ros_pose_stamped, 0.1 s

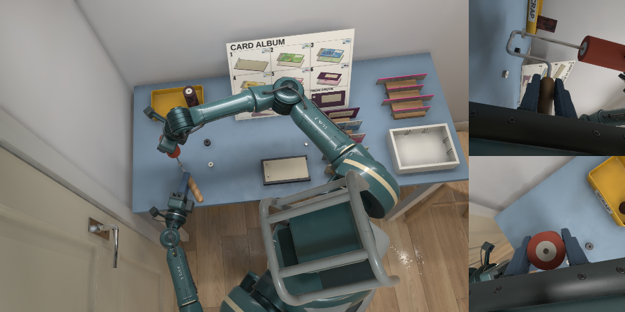R 592 -3 1020, 39 17 -91, 40 -92 0, 44. L 509 23 895, 46 -89 -2, 2 -1 100, 21. Base. Camera 46 183 2119, 29 -24 -93, -76 -65 -7
right_pose: {position: {x: 0.5921, y: -0.0035, z: 1.0198}, orientation: {x: -0.956, y: -0.199, z: -0.211, w: 0.044}}
right_gripper: {position: 0.0443}
left_pose: {position: {x: 0.5087, y: 0.0228, z: 0.8946}, orientation: {x: 0.692, y: 0.174, z: 0.165, w: 0.681}}
left_gripper: {position: 0.0212}
base: {forward: 0.0000, left: 0.0000, turn_left: 0.000}

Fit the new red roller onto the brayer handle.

right_pose: {position: {x: 0.5920, y: -0.0038, z: 1.0134}, orientation: {x: -0.956, y: -0.199, z: -0.211, w: 0.044}}
right_gripper: {position: 0.0344}
left_pose: {position: {x: 0.5083, y: 0.0225, z: 0.8948}, orientation: {x: 0.693, y: 0.174, z: 0.164, w: 0.681}}
left_gripper: {position: 0.0004}
